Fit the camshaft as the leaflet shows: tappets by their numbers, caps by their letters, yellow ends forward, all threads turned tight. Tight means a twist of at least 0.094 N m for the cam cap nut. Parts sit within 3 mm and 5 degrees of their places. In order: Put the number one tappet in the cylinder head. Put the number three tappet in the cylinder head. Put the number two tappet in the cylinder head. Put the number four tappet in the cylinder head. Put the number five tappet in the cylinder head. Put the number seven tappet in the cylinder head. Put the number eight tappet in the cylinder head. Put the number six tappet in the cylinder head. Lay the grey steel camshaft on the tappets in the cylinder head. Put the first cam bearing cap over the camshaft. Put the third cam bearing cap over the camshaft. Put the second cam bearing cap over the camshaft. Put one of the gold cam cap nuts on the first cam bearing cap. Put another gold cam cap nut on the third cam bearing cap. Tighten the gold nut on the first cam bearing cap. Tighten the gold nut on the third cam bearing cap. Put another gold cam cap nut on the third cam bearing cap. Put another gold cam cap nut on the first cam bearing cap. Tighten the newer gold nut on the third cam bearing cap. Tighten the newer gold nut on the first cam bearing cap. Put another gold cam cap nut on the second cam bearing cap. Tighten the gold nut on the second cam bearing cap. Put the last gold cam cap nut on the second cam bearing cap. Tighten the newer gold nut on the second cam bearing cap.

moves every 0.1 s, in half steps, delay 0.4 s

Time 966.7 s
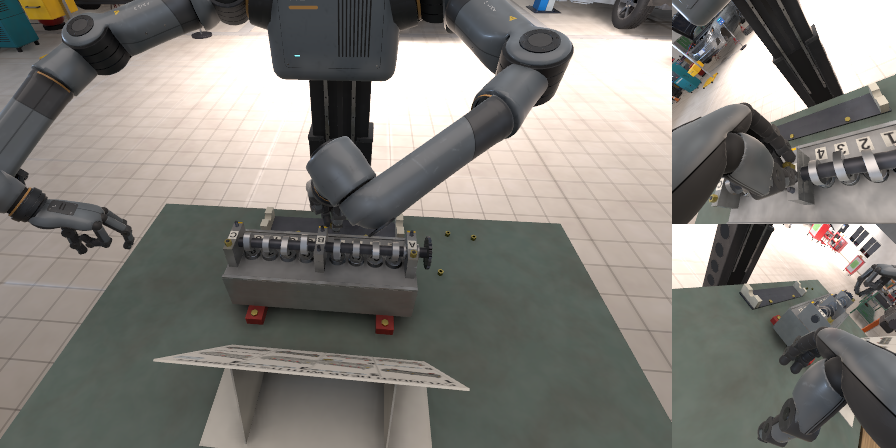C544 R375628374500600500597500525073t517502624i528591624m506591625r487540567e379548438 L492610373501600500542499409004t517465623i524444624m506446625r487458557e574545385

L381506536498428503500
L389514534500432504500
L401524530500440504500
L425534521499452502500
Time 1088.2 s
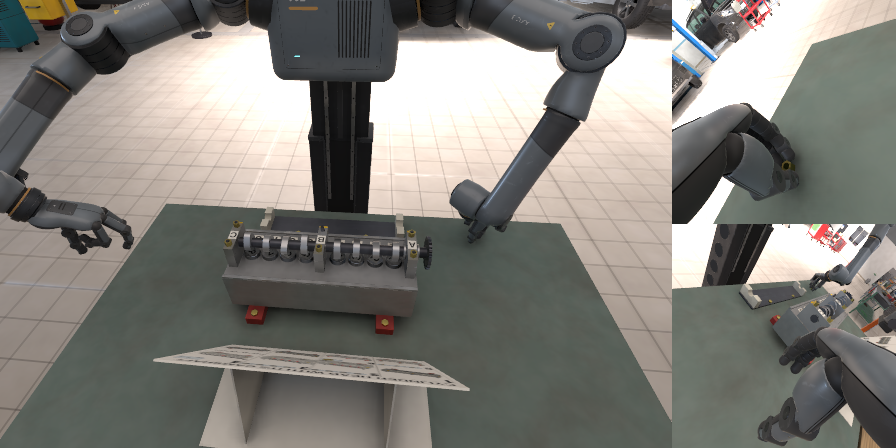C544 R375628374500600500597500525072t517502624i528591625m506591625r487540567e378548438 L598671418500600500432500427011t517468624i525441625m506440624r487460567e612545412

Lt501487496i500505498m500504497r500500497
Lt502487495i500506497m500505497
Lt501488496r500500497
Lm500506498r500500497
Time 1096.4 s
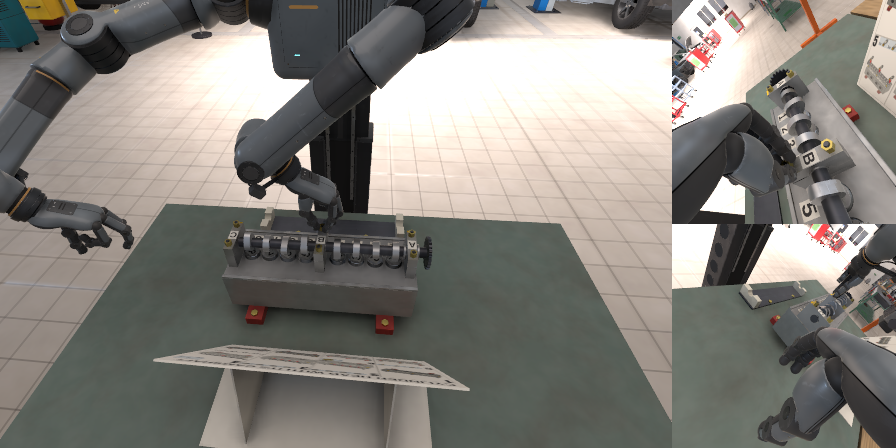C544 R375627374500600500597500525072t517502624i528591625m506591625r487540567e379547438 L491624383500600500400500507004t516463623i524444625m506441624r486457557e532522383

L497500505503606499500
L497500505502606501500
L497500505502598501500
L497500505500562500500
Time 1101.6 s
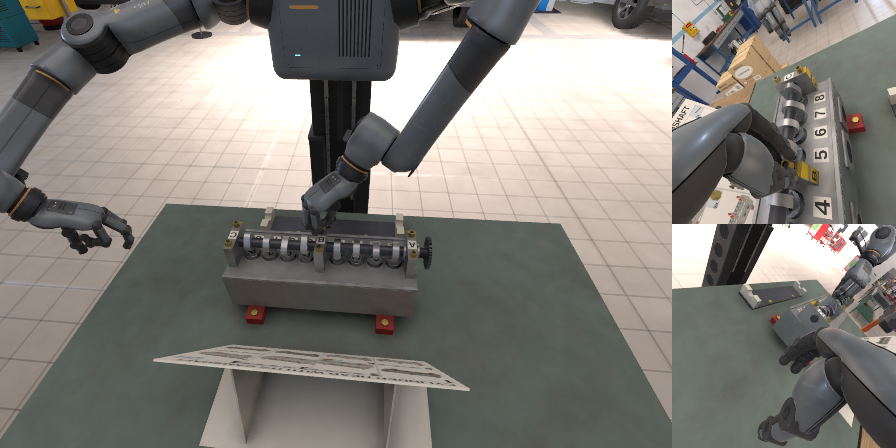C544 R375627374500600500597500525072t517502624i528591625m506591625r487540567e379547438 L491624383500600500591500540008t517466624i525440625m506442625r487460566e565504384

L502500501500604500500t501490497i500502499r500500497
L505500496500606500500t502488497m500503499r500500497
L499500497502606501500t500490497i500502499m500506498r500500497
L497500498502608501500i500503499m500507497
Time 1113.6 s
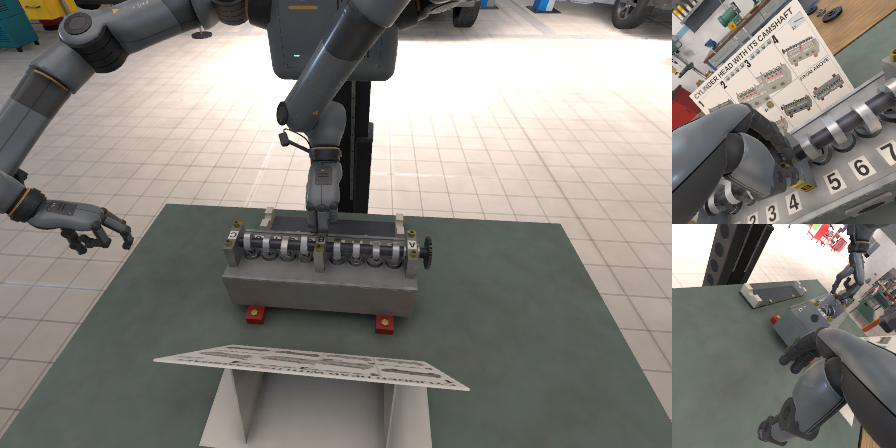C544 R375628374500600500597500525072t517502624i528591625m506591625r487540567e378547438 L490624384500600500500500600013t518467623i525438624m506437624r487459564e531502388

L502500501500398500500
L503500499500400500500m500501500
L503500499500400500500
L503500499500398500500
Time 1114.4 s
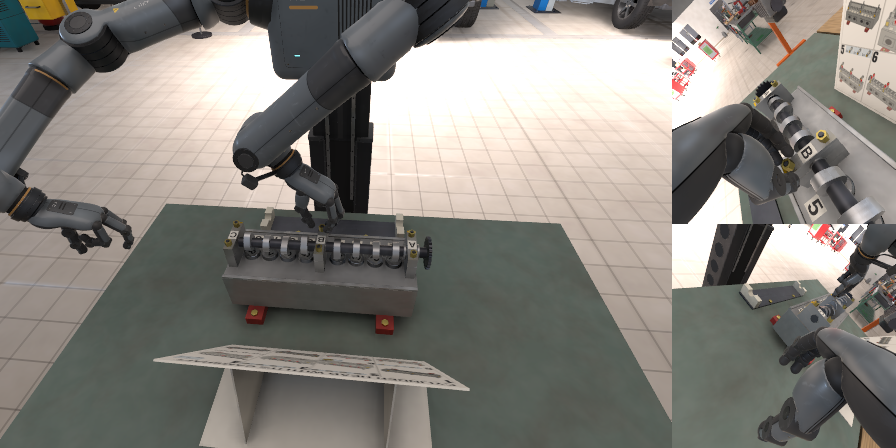C544 R375627374500600500597500525072t517502624i528591625m506591625r487540567e378547438 L490623383500600500400500510019t516471624i525436624m506436625r487460567e531523383

L502500501499398502500
L502500501499398502500
L503500502500400500500
L505500503500400500500
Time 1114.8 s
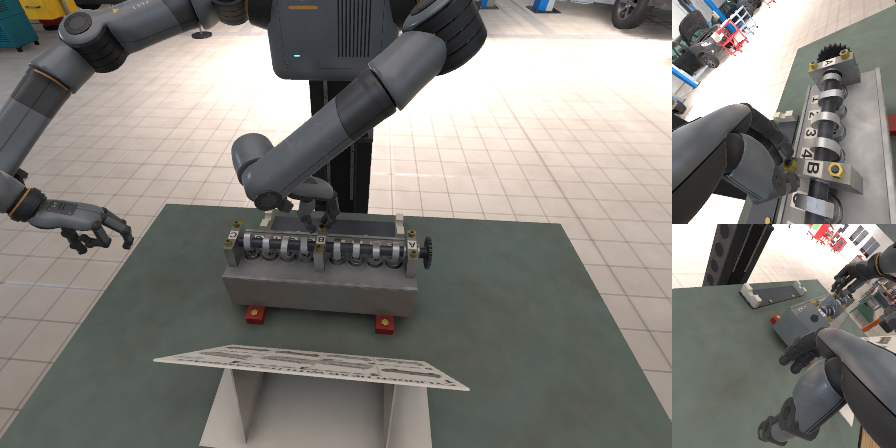C544 R375628374500600500597500525072t517502624i528591625m506591625r487540567e378547438 L490624383500600500422500437019t516471624i525435625m506436625r487460567e540531381

L503502502499398502500e595496512
L502502504499398502500
L501502505499398502500
L500504504497398501500
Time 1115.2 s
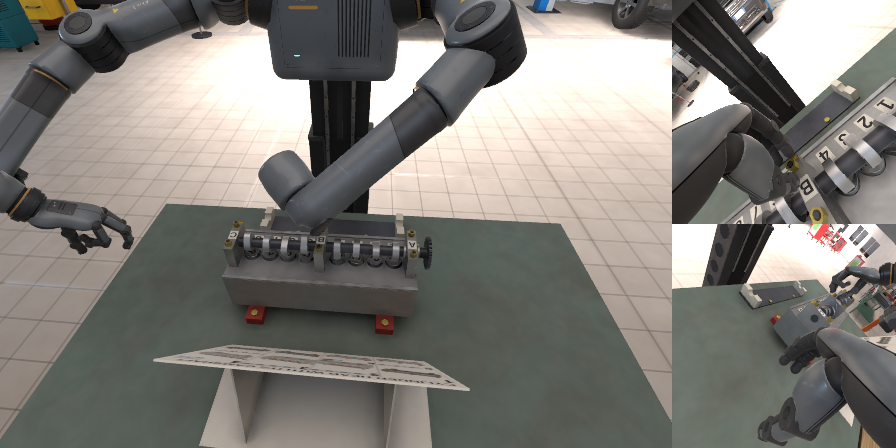C544 R375628374500600500597500525072t517502624i528591625m506591625r487540567e378547438 L491624383501600500490500401019t516471624i525436624m506436625r487460567e556535380

L501504503497402501500
L501500503499434502500
L498498503499474502500
L499500502499496502500
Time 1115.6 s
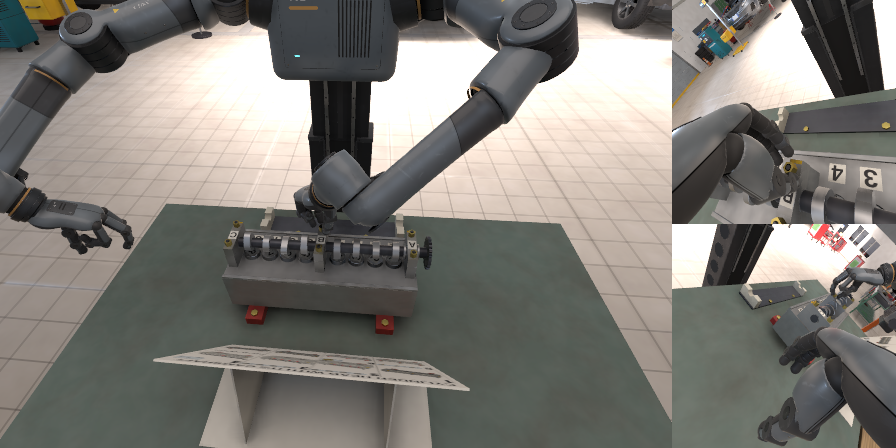C544 R375627374500600500597500525072t517502624i528591625m506591625r487540567e378547438 L491624383501600500570500429019t516471624i525436624m506436625r487460567e579533385

hold
L500500500
hold
hold
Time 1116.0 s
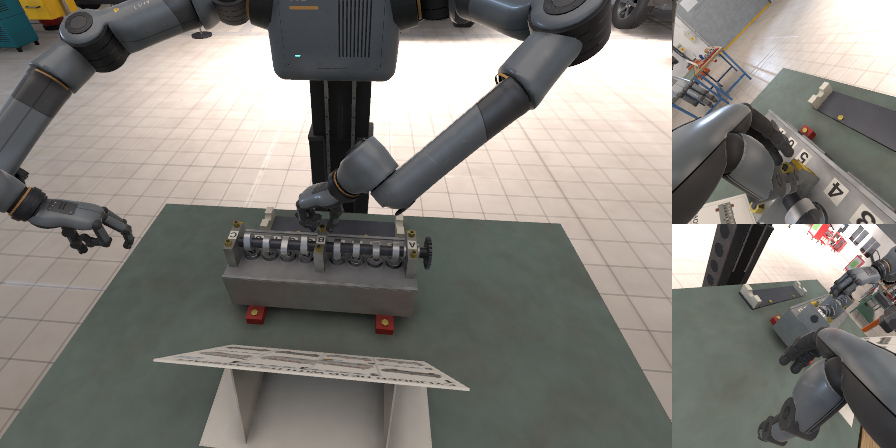C544 R375627374500600500597500525072t517502624i528591625m506591625r487540567e378547438 L491624384501600500593500462019t516471624i525436624m506436625r487460567e584530387

hold
L503500499
hold
hold
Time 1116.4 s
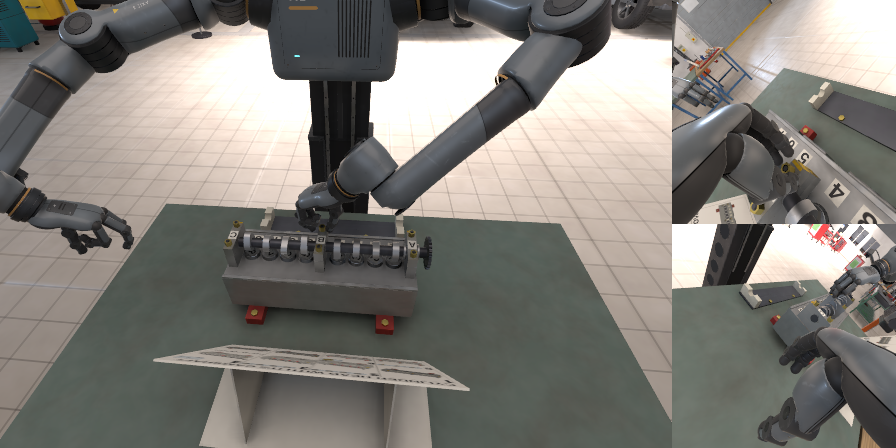C544 R375627374500600500597500525072t517502624i528591625m506591625r487540567e378547438 L491624383500600500592500462019t516471624i525436624m506436625r487460567e584530387

L503500499500502500500t500499500m500501500
Lt500495500i500504500m500505500
L501500498500504500500m500505500
Lt500495500i500505500m500505500
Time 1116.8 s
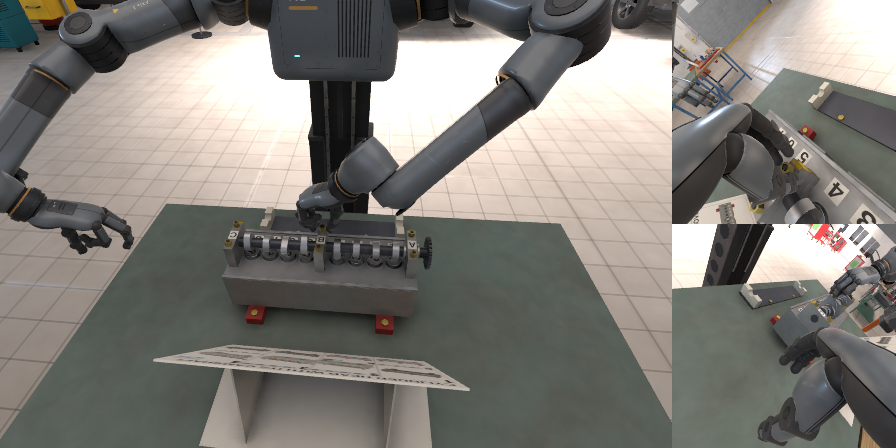C544 R375628374500600500597500525072t517502624i528591625m506591625r487540567e378547438 L491625383500600500592500462019t516471624i525436624m506436625r487460567e584530387

L502500501500506500500t500496500i500505500m500504500
L501500503500508500500t500499500i500500499m500501500
L499500502500514500500t501496498i500501499m500502498r500500499
L500500500500526500500t501491497i500502499m500504498r500500497
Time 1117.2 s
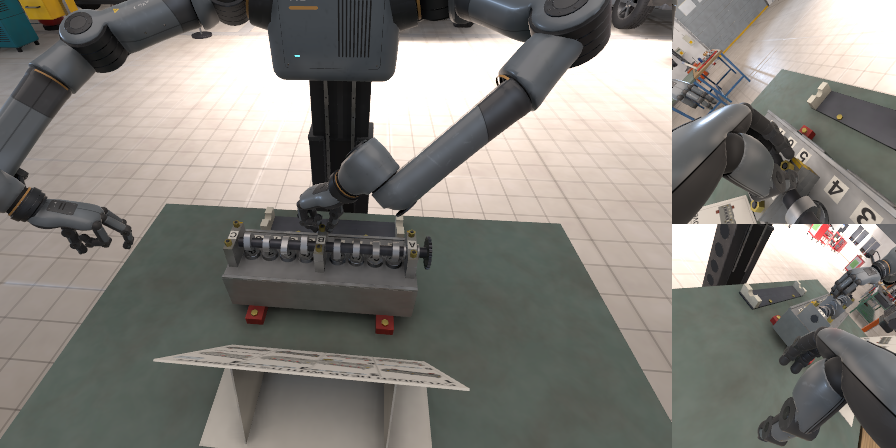C544 R375627374500600500597500525072t517502624i528591625m506591625r487540567e378547438 L492625383500600500591500460010t517467624i525439625m506441625r487460567e584531387

L500500500500556500500i500503499
L500500500500588500500t501496499i500501500m500502499r500500497
L497500501500602500500t500495499i500501500r500500497
L497498501501606498500t500494498m500503498r500500497
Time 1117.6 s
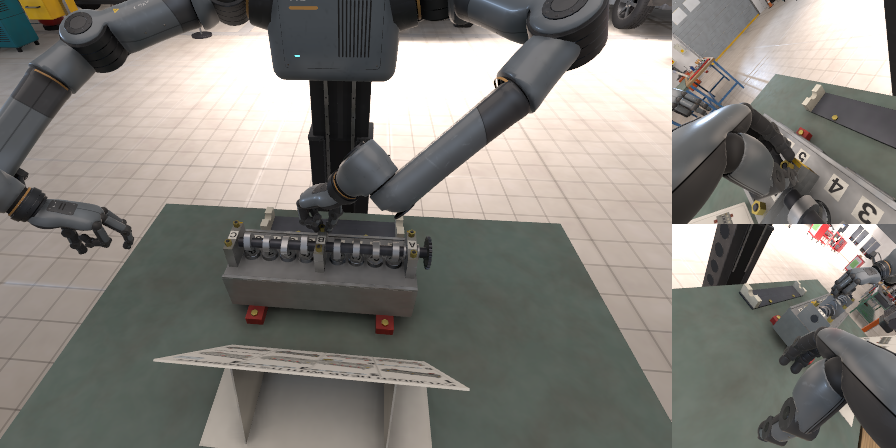C544 R375627374500600500597500525072t517502624i528591625m506591625r487540567e378547438 L492625383500600500586500449006t517465623i525441624m506442624r487460566e583532386

L497498501501606498500t500492497i500502499r500500497
L497500501500606500500t500491497i500503499m500504498r500500497e399490486
L497498501498606499500
L497498501498606499500r500499497
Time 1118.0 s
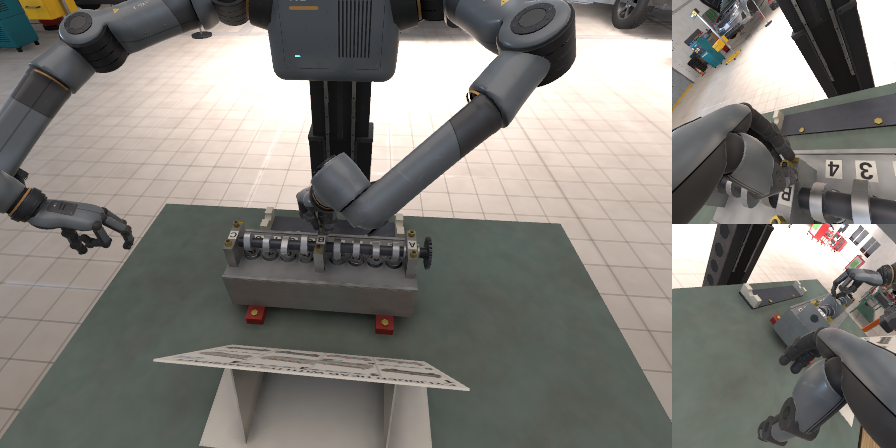C544 R375628374500600500597500525072t517502624i528591625m506591625r487540567e378547438 L492625383499600500540500408006t518465623i525442624m506443624r487459562e573536383

L497498501498604499500i500504499
L497498501498604499500
L497498501498606499500r500499499
L497498501498606499500
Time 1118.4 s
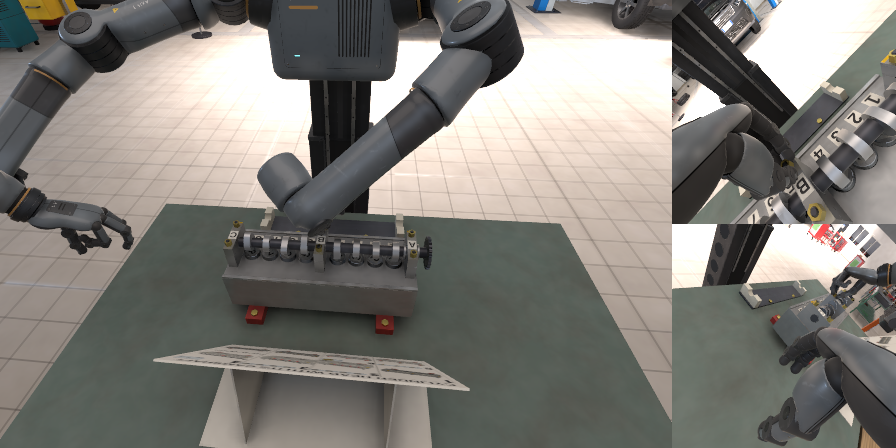C544 R375628374500600500597500525072t517502624i528591625m506591625r487540567e378546438 L491625382499600500461500408005t518464623i525442624m506443624r487459559e552534380

L497498501498606499500
L497498501500606500500
L498498499500606500500
L498498499500606500500
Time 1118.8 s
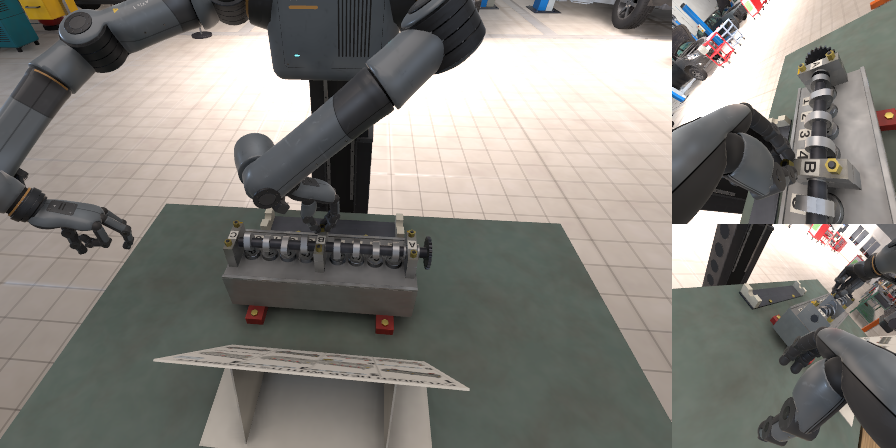C544 R375628374500600500597500525072t517502624i528591625m506591625r487540567e378547438 L491625383500600500404500473004t518463623i525441624m506443624r487458557e535528382

L498498499500606500500e488442512
L498498499500604500500
L498498499500604500500
L498498499499604502500
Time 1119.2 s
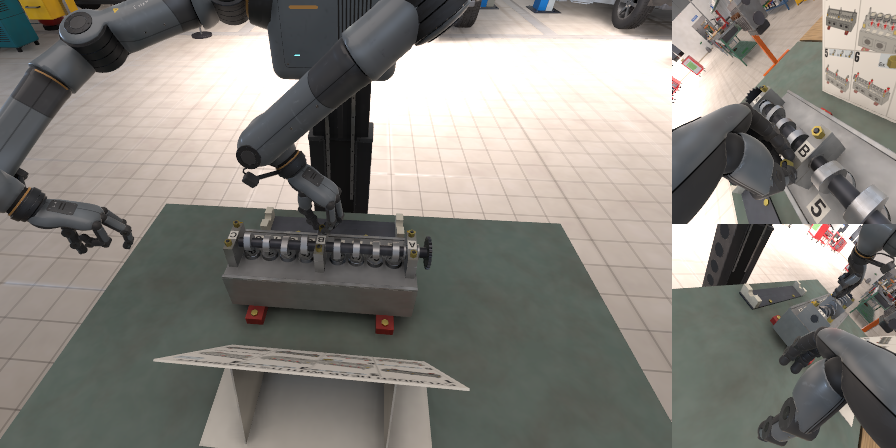C544 R375627374500600500597500525072t517502624i528591625m506591625r487540567e378547438 L490625383500600501409500542004t517463623i525442624m506443624r486458557e531521384

L498498499499604502500
L498498499502598501500
L497498498502560501500t500491498m500505499r500499500
L497498498500520500500
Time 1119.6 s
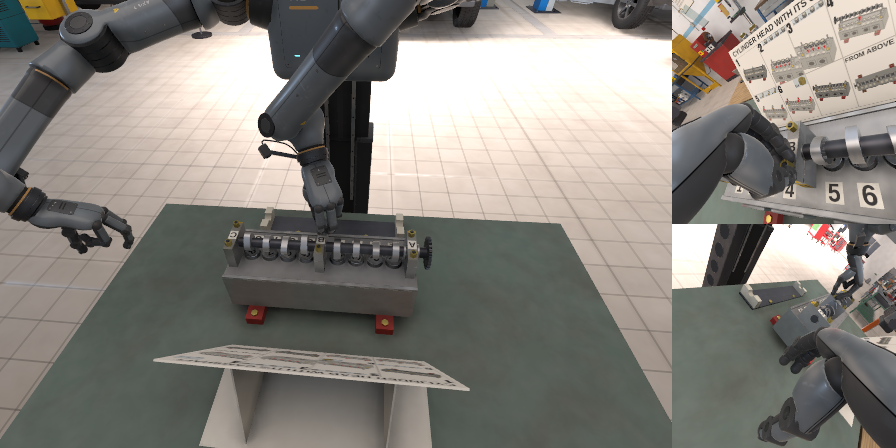C544 R375627374500600500597500525072t517502624i528591625m506591625r487540567e378547438 L490625383501600500467500594005t517464623i524442624m506443624r486458557e530509386

hold
Lt501489496i500503499
Lt501492497i500502499m500503498
Lt500497499i500501499m500501499
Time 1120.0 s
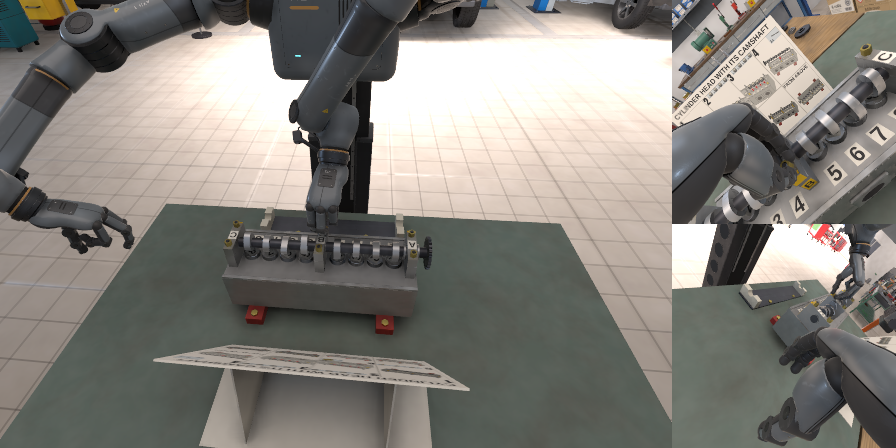C544 R376627374500600500597500525072t517502624i528591625m506591625r487540567e378547438 L491625384500600500524500597005t516464623i524443624m506443624r486457556e534500388

L497498498502494501500t500501500i500499500m500499500
L497496498502490501500t500501500i500498500m500499500
L497496498499482502500t500502500i500497500m500498500
L498496499499446502500t500502500i500497500m500498500
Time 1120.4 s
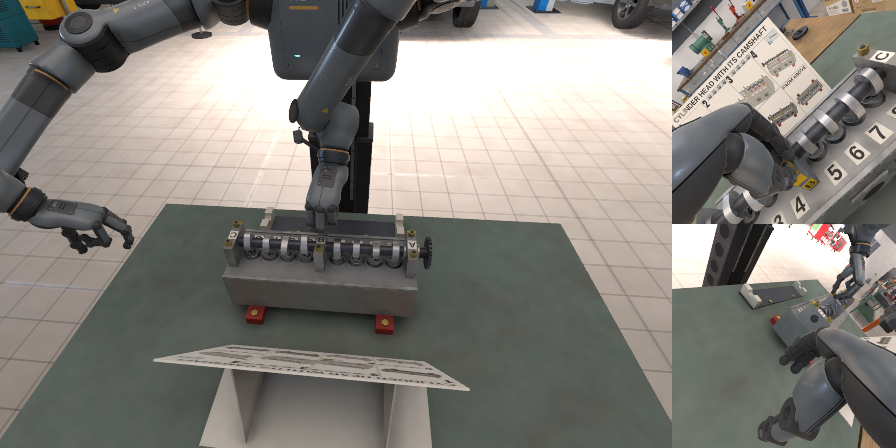C544 R375627374500600500597500525072t517502624i528591625m506591625r487540567e378547438 L491625384501600500524500597005t516465623i524443623m506443624r486457557e533500388

L502498501499410502500t501504500i500495501m500494500r500501501
L502498501500394500500r500501505
L500498500500392500500t501502500e485550491
L501500498500392500500r500501505
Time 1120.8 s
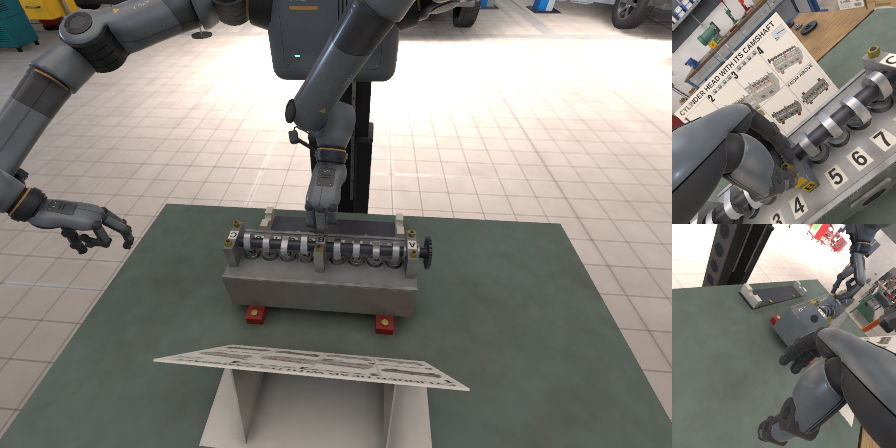C544 R375627374500600500597500525072t517502624i528591625m506591625r487540567e378547438 L490624383500600500512500599011t515468624i525441623m506441624r486457557e533500388

L501500498500392500500i500499500r500501505
L503500499500392500500r500501504
L503500499500394500500r500501503
L503500499500394500500r500501502
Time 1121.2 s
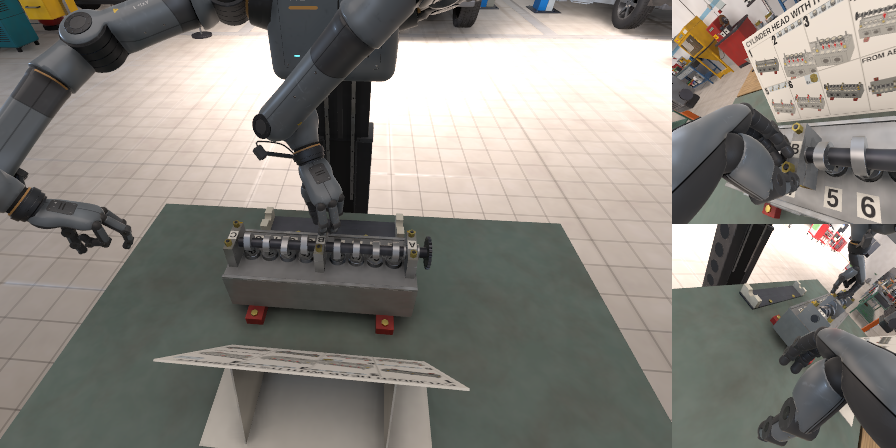C544 R375628374500600500597500525072t517502624i528591625m506591625r487540567e378547438 L490624383500600500430500571018t517471624i525437624m506435625r487458562e530513385

L503500499500394500500
L503502499499394502500
L503502499499394502500
L503500499499394502500
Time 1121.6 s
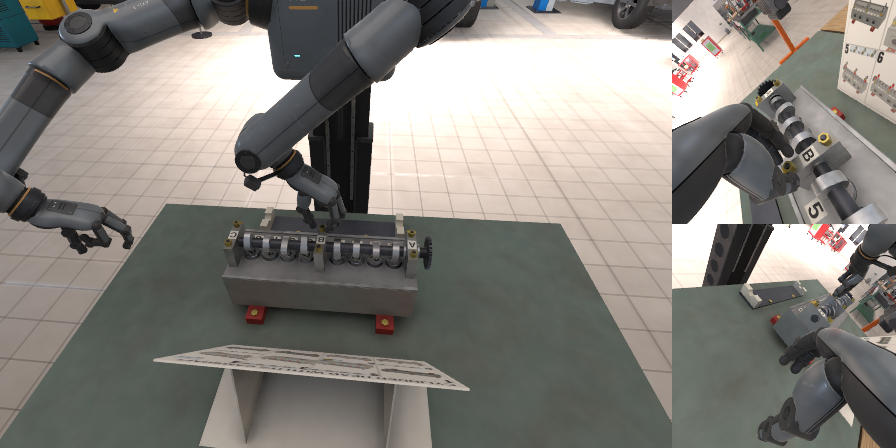C544 R375628374500600500597500525072t517502624i528591625m506591625r487540567e378547438 L491623383500600500400500496019t517471624i525436624m506435625r487460566e533524383

L504500500500394500500e564518494
L503500502500392500500
L503500502499392502500
L502500504499394502500
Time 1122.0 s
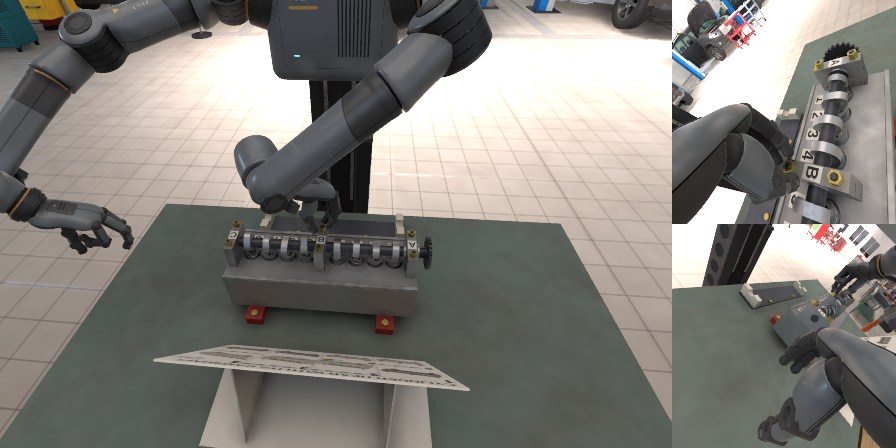C544 R375628374500600500597500525072t517502624i528591625m506591625r487540567e378547438 L491624383500600500427500432019t517471624i525436624m506435625r487460567e540531381

L501500503499394502500
L501500503499392502500
L502500504499392502500
L500500504499394502500
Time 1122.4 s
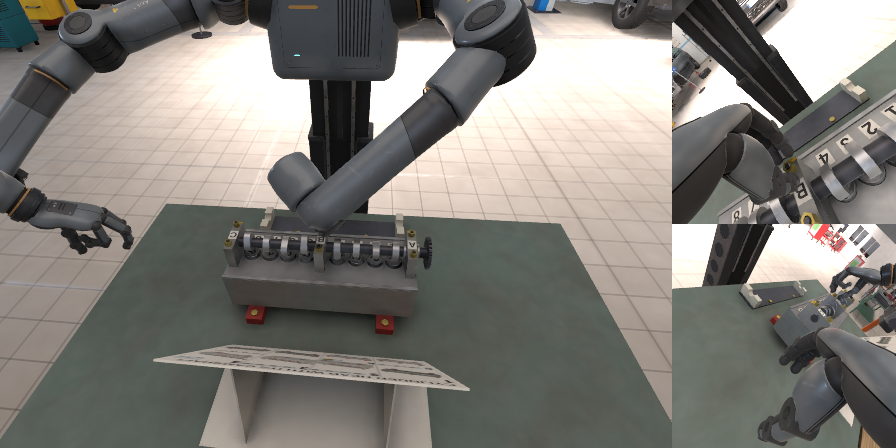C544 R375628374500600500597500525072t517502624i528591625m506591625r487540567e378547438 L492624383501600500511500401019t517471624i525436624m506435625r487460567e562535381

L500502504497394501500
Re500502500 L500500504497394501500e530438513
L497500505497398501500
L494500506499404502500
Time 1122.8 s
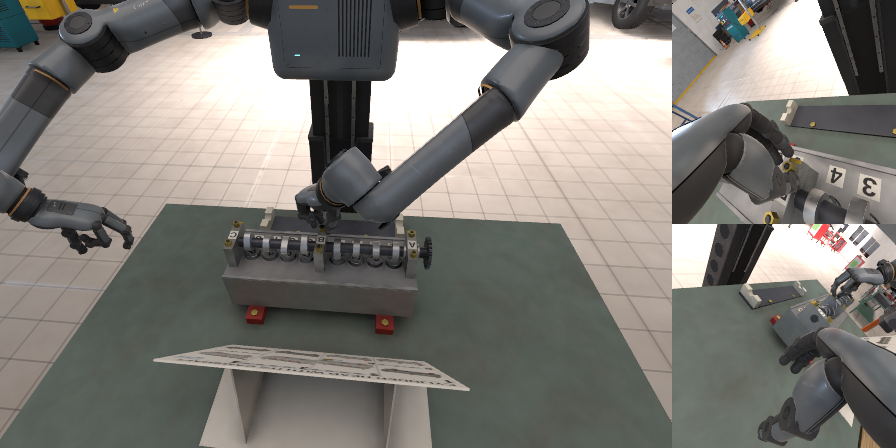C544 R375627374500600500597500525072t517502624i528591625m506591625r487540567e378547438 L492624383501600501574500433019t517471624i525436624m506435625r487460567e577534384

L493500503499408502500e356370484
L502500497498430499500e378414498
L510502494497466498500
hold
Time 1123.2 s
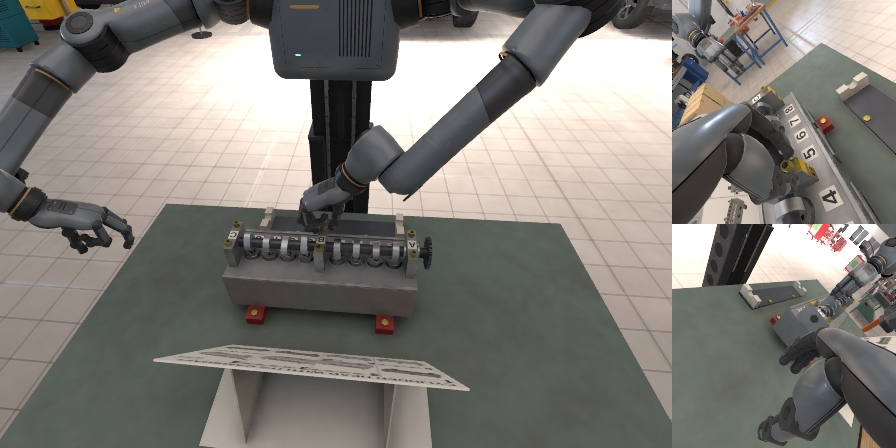C544 R376627374500600500597500525072t517502624i528591625m506591625r487540567e378547438 L491624384500600501599500514019t517471624i525436624m506435625r487460567e575512385

hold
hold
hold
hold
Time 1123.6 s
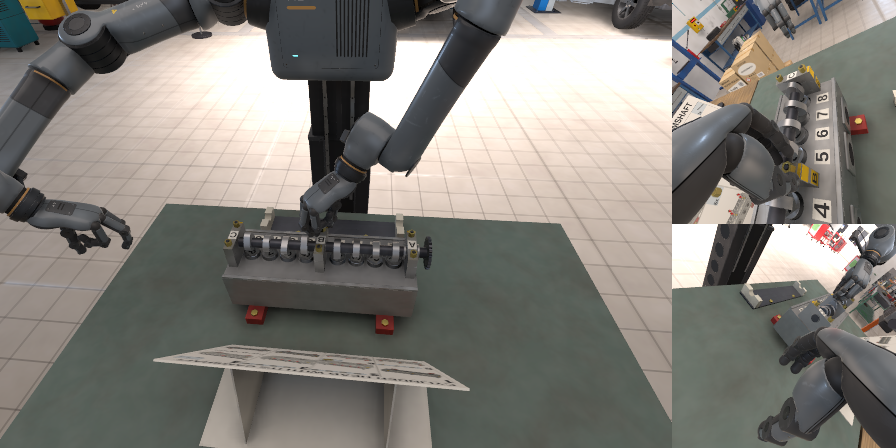C544 R374628374500600500597500525072t517502624i528591625m506591625r487540567e378547438 L491624383500600500589500545019t517471624i525436624m506435625r487460567e560502385

L493500503
L496500502
hold
hold
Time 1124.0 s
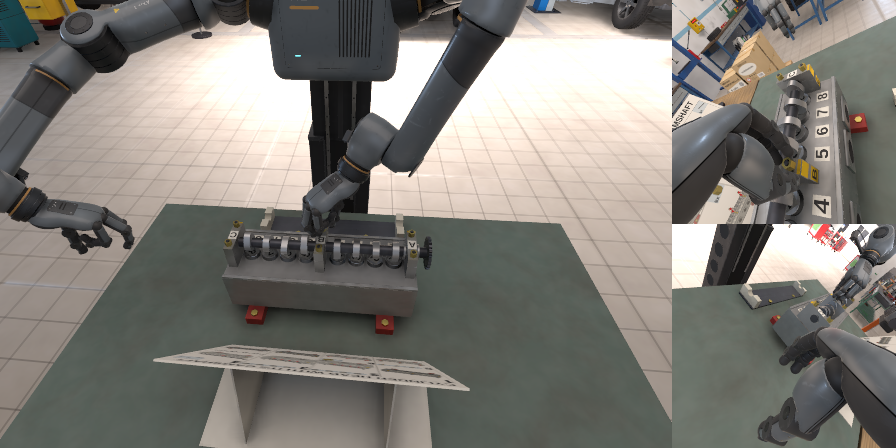C544 R375627374500600500597500525072t517502624i528591625m506591625r487540567e378547438 L492624383500600500589500545019t517471624i525436624m506435625r487460567e560502385

hold
L496500502500520500500t500498500i500501500m500502500e532518498
L496500502500536500500t500495500i500504500m500505500
L503500499500526500500
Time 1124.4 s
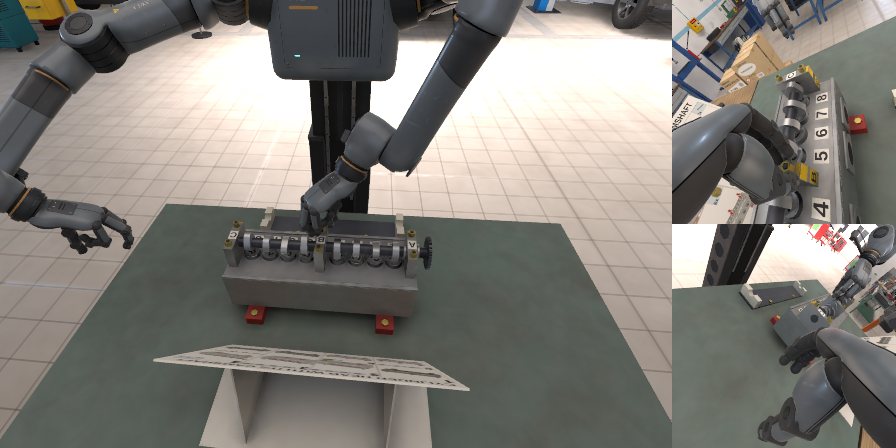C544 R375627374500600500597500525072t517502624i528591625m506591625r487540567e378547438 L491624383500600500589500545019t517471624i525436624m506435625r487460567e559502385

L504500498500512500500t500501500i500504500m500505500
L501500498500506500500t500502500i500504500m500505500
L499500502500506500500t500499500i500501500m500501500
L496500502500514500500t500494499m500501499r500500499
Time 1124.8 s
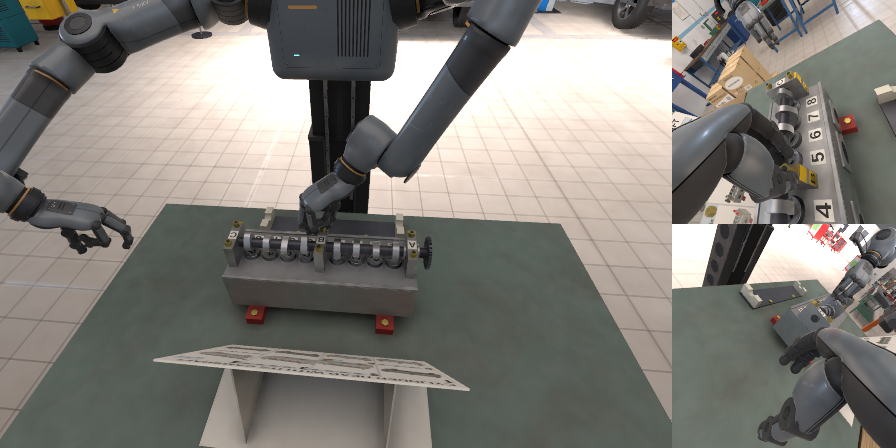C544 R375628374500600500597500525072t517502624i528591625m506591625r487540567e378547438 L491625384500600500596500529012t517468624i525439624m506439625r487460567e567506384

L498500503502524501500t501490498i500502499m500502498r500500497
L498500503502550501500t501489497i500503499m500503498
L500500500500574500500t502488496m500503498r500500497
L504500493500588500500i500502499r500500497
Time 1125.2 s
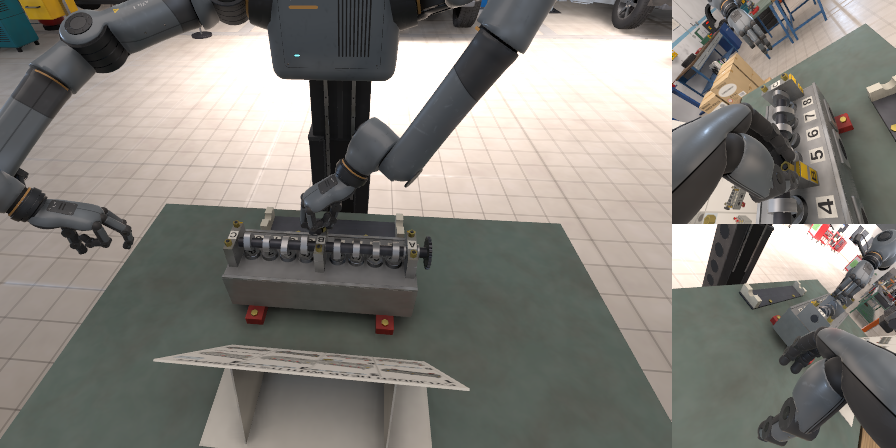C544 R375628374500600500597500525072t517502624i528591625m506591625r487540567e378547438 L491625384500600500597500524010t517468624i525441624m506442625r487460567e569507384

L499500495502596501500t499491497m500504499r500500497
L493498496502602501500i500502499m500507498r500500497
L493498496502604501500r500500497e427526473
L493498496502604501500t497492498i500501500m500505498e412510471
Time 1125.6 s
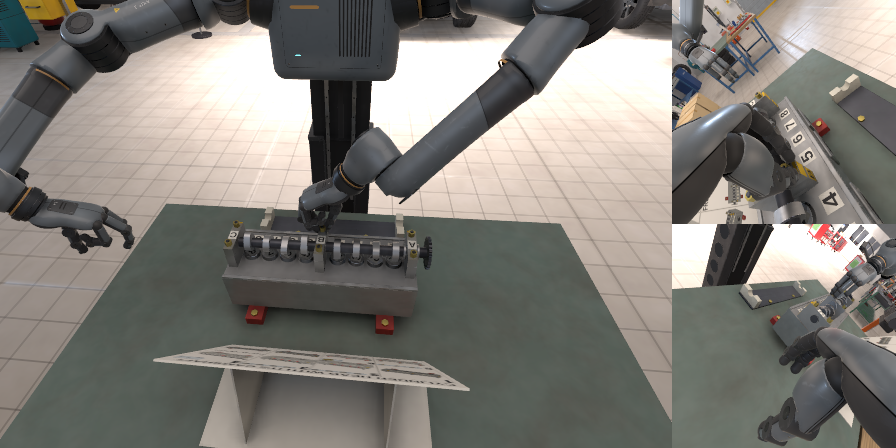C544 R376627374500600500597500525072t517502624i528591625m506591625r487540567e378547438 L492625384501600500596499472004t519463622i524444623m506441624r487460563e585529387

L492498498500604500500r500499498
L490498497500604500500
L489498498500604500500t496492497r500499499
L488498500500606500500r500499499
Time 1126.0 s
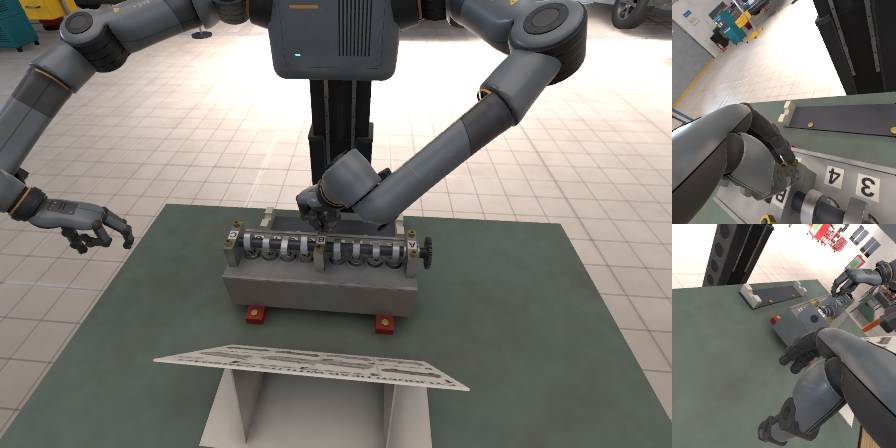C544 R375627374500600500597500525072t517502624i528591625m506591625r487540567e378547438 L492625383500600500549500413004t519464623i524445623m506443624r487460559e573536383

L487498502500606500500
L488498505500604500500
L488498505500604500500t495494498m500507497r500499499
L489498507500604500500
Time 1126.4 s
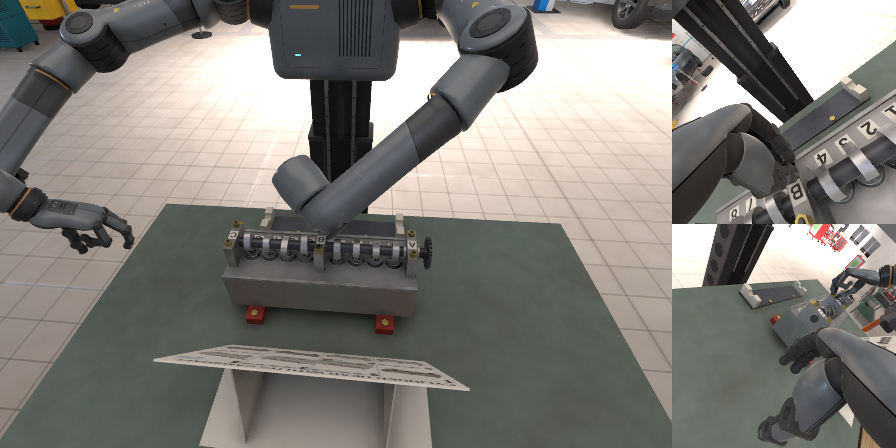C544 R376627374500600500597500525072t517502624i528591625m506591625r487540567e378547438 L492625383500600500483500401003t519463623i524444623m506442624r487459558e558537381

L489498507500604500500
L490498508501606498500
L490498508501606498500m500506497e459454511
L492498509500604500500t496494498m500508497e471446510
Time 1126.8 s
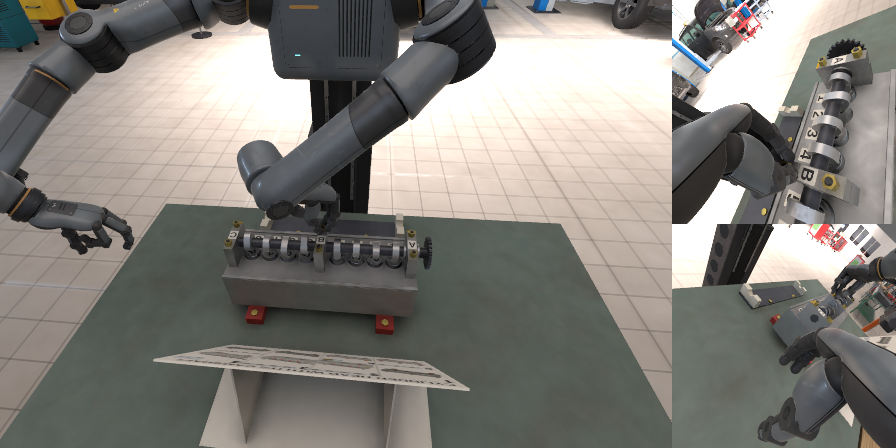C544 R375627374500600500597500525072t517502624i528591625m506591625r487540567e378547438 L492625382500600500418500443004t518463623i524444623m506442624r486458557e542533381

L495498509500604500500m500507497
L498498508501604498500
L498500508503604499500
L498500508502606501500m500509496
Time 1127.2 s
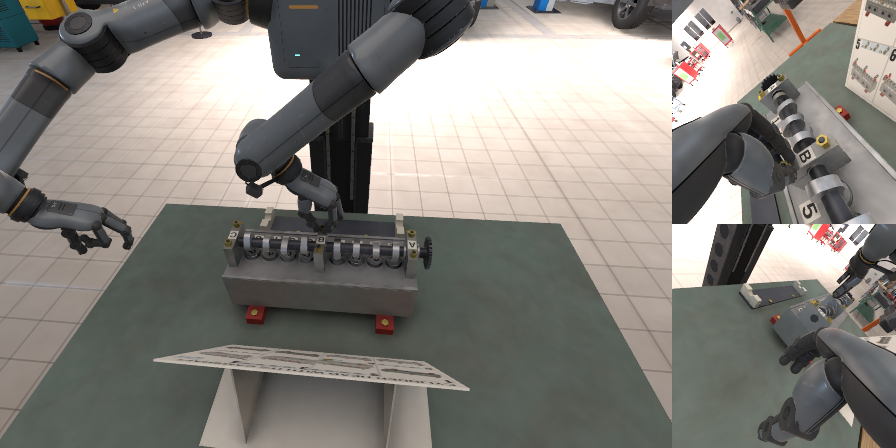C544 R375628374500600500597500525072t517502624i528591625m506591625r487540567e378547438 L490625382500600500402500518004t517463623i524444624m506440625r486457556e533525383

L499498506500606500500t499494498m500507497
L501498505500604500500
L500500504501602498500m500509496
L501500503501576498500
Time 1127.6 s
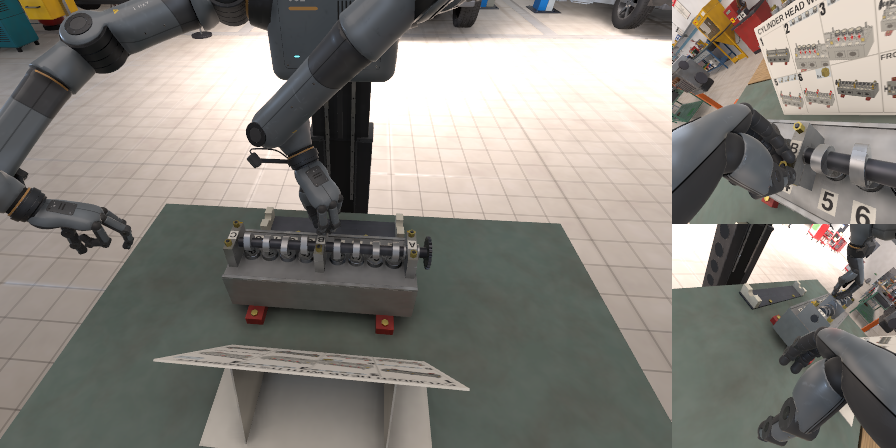C544 R375628374500600500597500525072t517502624i528591625m506591625r487540567e378547438 L490625383500600500443500582004t515463623i524444623m506440625r486457556e530514385

L501498503502534501500
L502498501
hold
hold
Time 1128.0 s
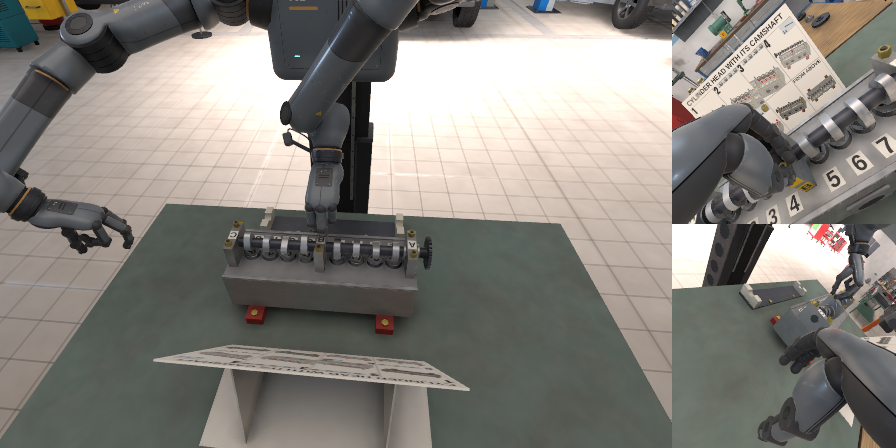C544 R375627374500600500597500525072t517502624i528591625m506591625r487540567e378547438 L490625384501600500516500599004t515464623i524445623m506441624r486457556e533503387

hold
hold
L503498499t501492498i500501500m500509496
L505498499
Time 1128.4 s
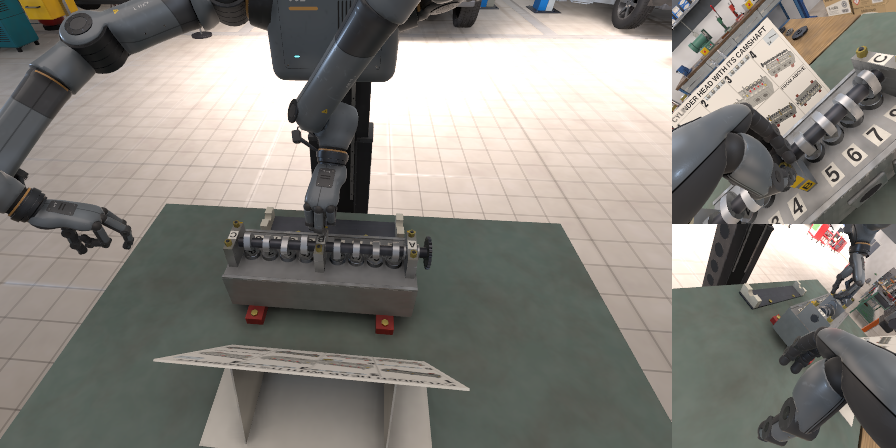C544 R375628374500600500597500525072t517502624i528591625m506591625r487540567e378547438 L490625384500600500524500597004t515464623i524445623m506441624r486457556e535501387

hold
L503498499
hold
Lt499493498m500507497
Lt500497499m500503499
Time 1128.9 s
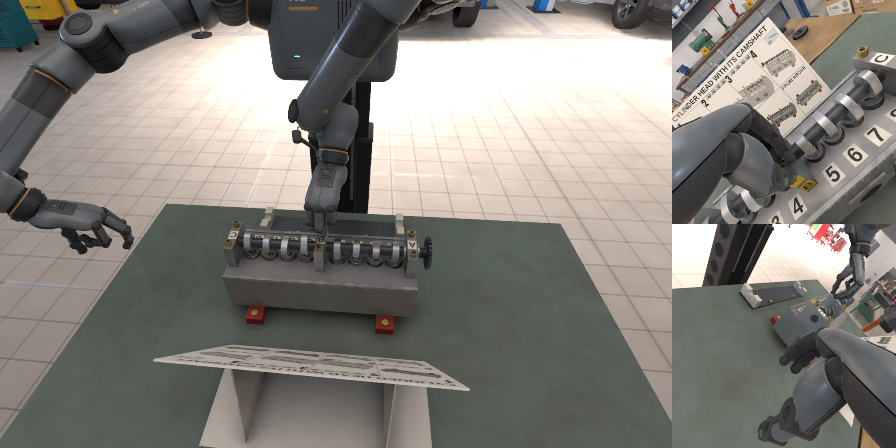C544 R375628374500600500597500525072t517502624i528591625m506591625r487540567e378547438 L490625384500600500524500597004t516464623i524445623m506441624r486457556e535500387

L503498499498498499500t500501500i500499500m500499500
L503496499498494499500t500501500m500499500
L503496499500488500500t500502500i500498500m500498500
L503496499500460500500t500502500i500497500m500498500e487512499
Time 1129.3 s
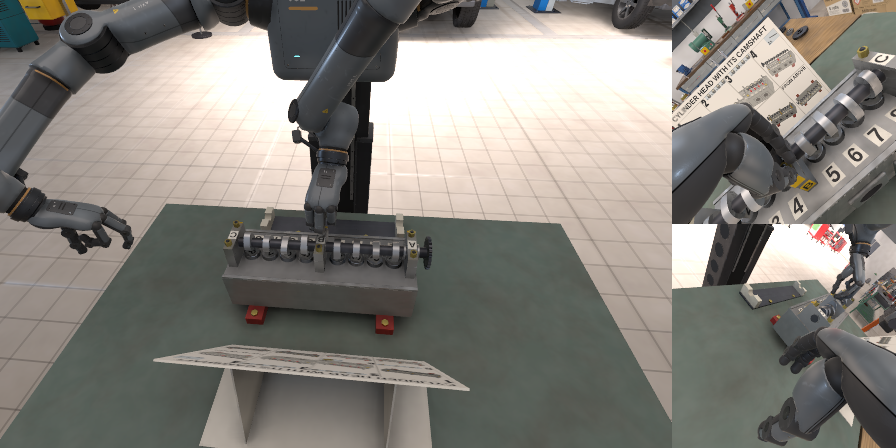C544 R375628374500600500597500525072t517502624i528591625m506591625r487540567e378547438 L490625384500600500524500597004t516464623i524445623m506441625r486457556e535500387

L500496500500424500500t500504500i500495500m500496500
L497498501500408500500
L498498499500404500500r500501503
L499498497500404500500i500497501r500501505
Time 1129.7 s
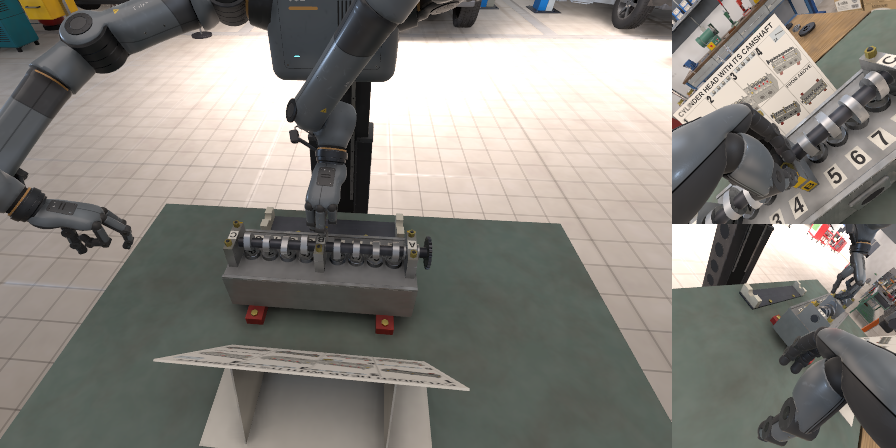C544 R375627374500600500597500525072t517502624i528591625m506591625r487540567e378547438 L490624384500600500515500599009t516467624i524443623m506439625r486457556e535501387

L501500498500404500500i500497501r500501505
L502502501500404500500r500501506
L502502501500406500500r500501505
L501502498500406500500i500499500r500501504
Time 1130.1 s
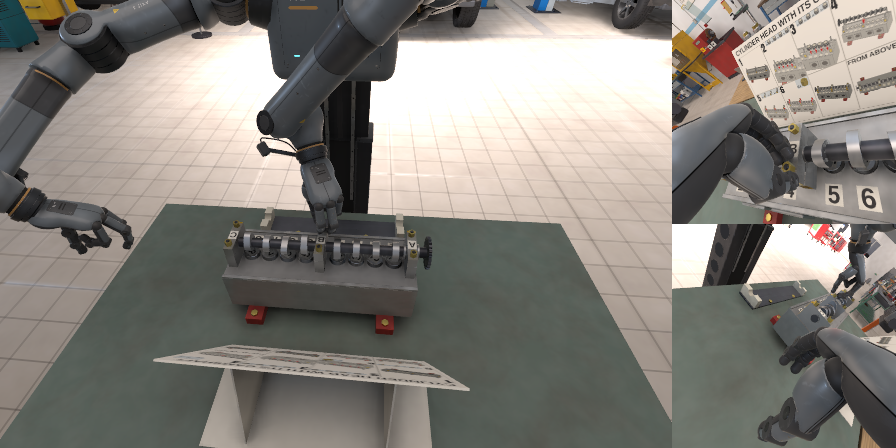C544 R375628374500600500597500525072t517502624i528591625m506591625r487540567e378547438 L490623383500600500440500580016t516470624i525439624m506436625r487458559e531511385

L501504498500406500500
L503504499500404500500t501501500r500500501
L503504499500406500500
L504502498500438500500
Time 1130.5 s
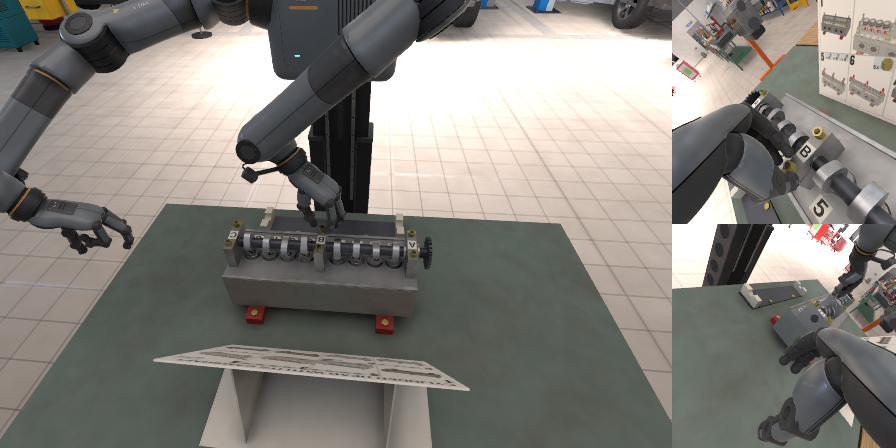C544 R375627374500600500597500525072t517502624i528591625m506591625r487540567e378547438 L490624383500600500404500528017t516470624i525436624m506436625r487459565e531520384

L503500499500478500500
hold
hold
L500500500
